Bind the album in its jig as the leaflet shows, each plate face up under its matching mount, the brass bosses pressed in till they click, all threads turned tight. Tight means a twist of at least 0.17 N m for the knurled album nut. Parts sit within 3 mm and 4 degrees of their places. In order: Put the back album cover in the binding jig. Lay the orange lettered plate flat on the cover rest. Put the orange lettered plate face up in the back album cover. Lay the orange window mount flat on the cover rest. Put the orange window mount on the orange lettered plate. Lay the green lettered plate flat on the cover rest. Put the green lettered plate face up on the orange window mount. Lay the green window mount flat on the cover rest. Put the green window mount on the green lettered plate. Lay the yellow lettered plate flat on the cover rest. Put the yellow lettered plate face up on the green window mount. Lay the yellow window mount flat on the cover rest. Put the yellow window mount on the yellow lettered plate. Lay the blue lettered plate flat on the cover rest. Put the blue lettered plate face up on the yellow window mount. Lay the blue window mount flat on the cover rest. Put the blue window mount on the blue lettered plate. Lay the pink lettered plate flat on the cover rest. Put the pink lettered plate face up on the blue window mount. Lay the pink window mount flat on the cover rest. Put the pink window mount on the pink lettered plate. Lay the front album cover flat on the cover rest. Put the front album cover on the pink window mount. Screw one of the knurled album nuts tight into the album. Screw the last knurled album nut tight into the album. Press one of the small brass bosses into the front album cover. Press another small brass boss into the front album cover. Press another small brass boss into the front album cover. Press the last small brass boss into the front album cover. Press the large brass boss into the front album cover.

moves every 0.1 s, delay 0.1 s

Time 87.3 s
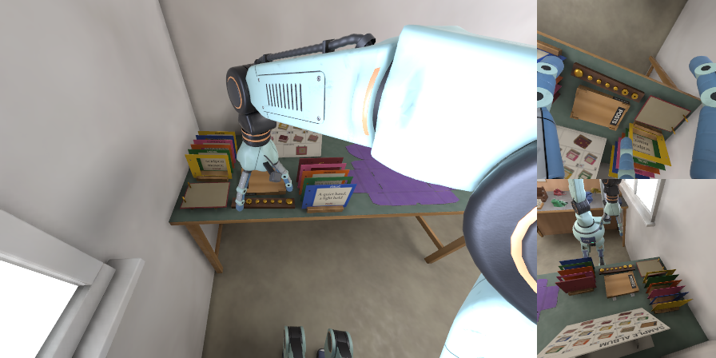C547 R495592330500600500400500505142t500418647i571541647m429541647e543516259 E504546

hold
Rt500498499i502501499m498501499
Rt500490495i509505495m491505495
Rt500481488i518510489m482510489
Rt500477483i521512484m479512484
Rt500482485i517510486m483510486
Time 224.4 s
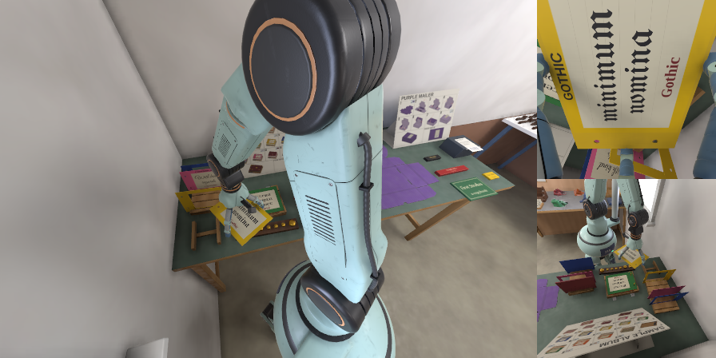C550 R478645335499600499410498457142t500411642i578544642m424544643e515514296 E457550

R542511534500457499500t501503501i497498502
R535520537500461499500t501503501m500499500
R527529540501467500500t501503501
R517535539501475500500t501503501i496497502
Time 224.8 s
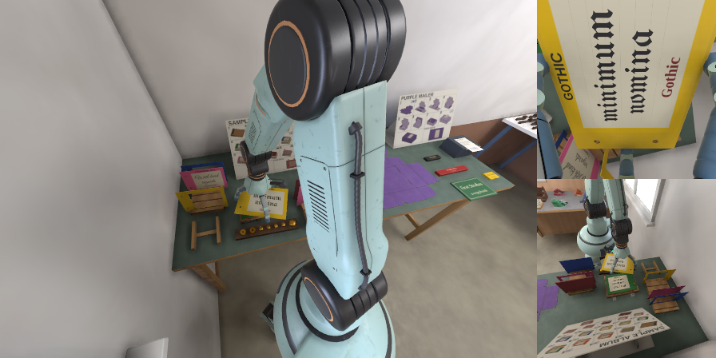C550 R493649349499600498447498415142t500411642i578545642m424544643e516517305 E457550

R509538535501482499500t501503502m501499501
R503532526501490499500
R500523518501495500500
R499511509
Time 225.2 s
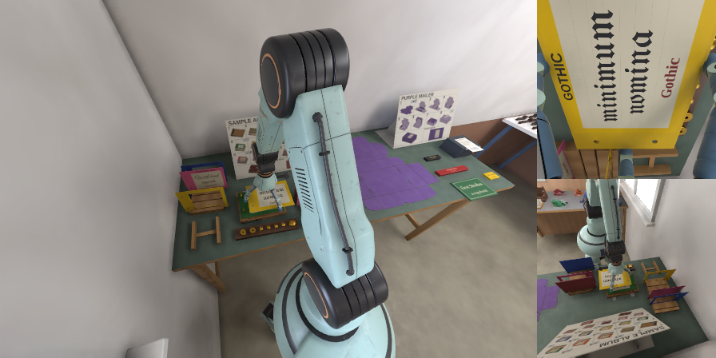C550 R497665364500600497473497404142t500411642i577545642m424544642e512529324 E457550

R500504502
R500501500501500500500
R500500500
R499500500
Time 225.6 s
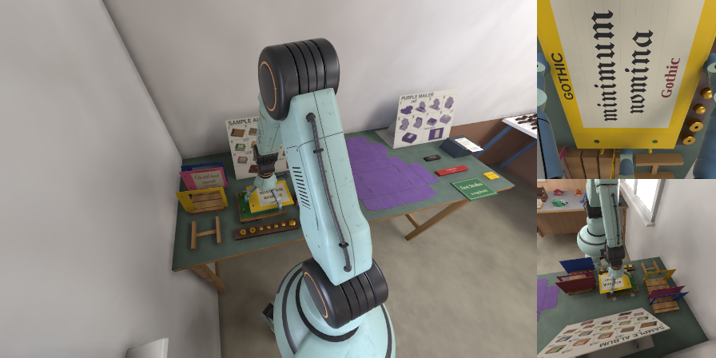C550 R497667366500600498474498403142t500411642i577545642m424544643e512530325 E457550

R493500498
R487500496501500500500
R483500496
R482500496501499500500
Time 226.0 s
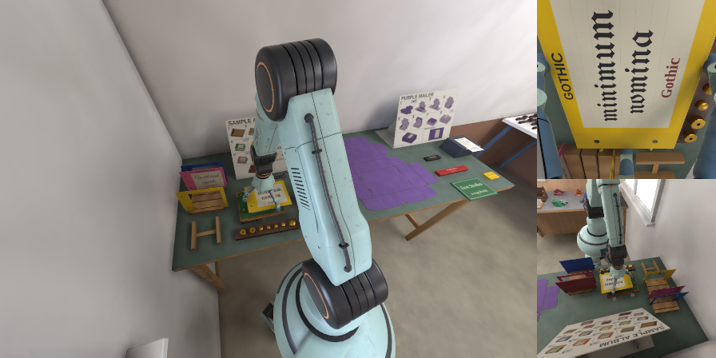C550 R493667364500600499474499403142t500411642i577545642m424544643e509530324 E457550

R485501496
R487502496501500500500
R493502498
hold
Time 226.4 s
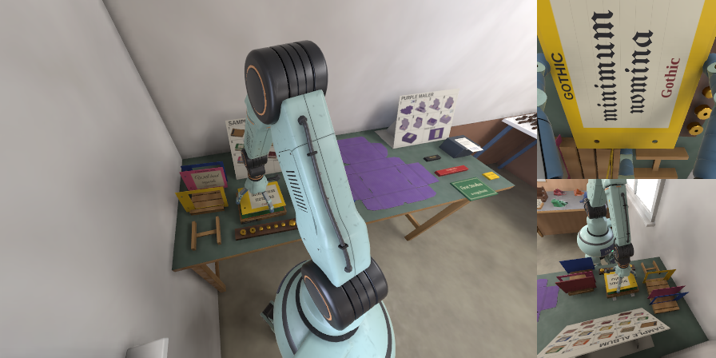C550 R487667363500600501475501403142t500411642i577545642m424544643e506530323 E457550

hold
R500500500
R500502500
R500504500
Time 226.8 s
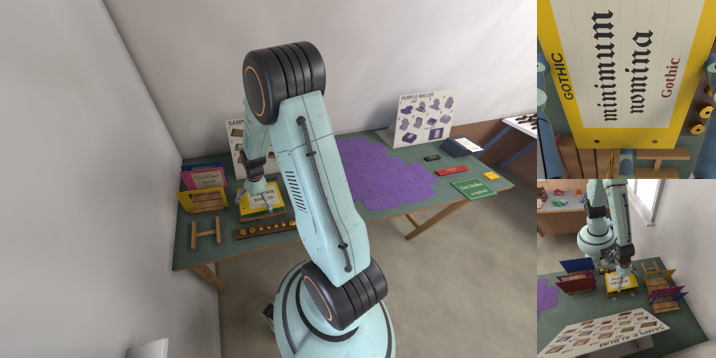C550 R487668363500600501475501403142t500411642i577545642m424544643e506531323 E457550

R500505500
R500506500
R500506500
R500505500
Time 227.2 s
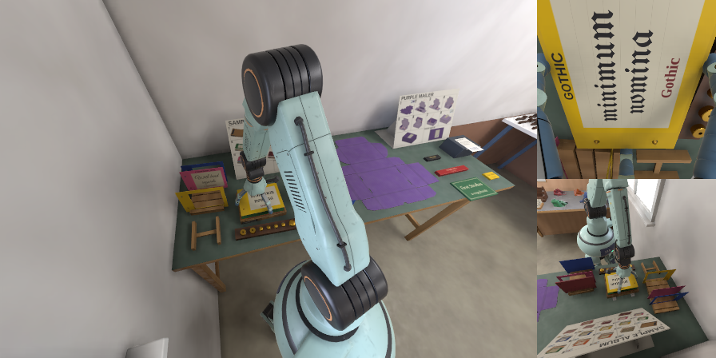C550 R487670363500600501475501403142t500411642i577545642m424544643e506532325 E457550

R500505500
R500506500t501503501i497496502m501500500
R500505500
R500505500
